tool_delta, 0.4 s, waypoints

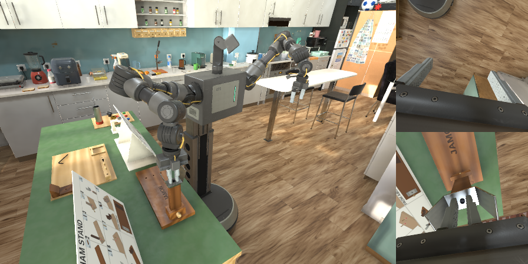R -93 557 627, 0 100 0, 90 0 44, 17. L 655 448 1286, 0 100 0, 78 0 62, 110. Base. Camera 1638, 0 48 88, 100 -1 0

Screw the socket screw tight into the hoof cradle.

R499500499500500435500 L500500500 B500500500
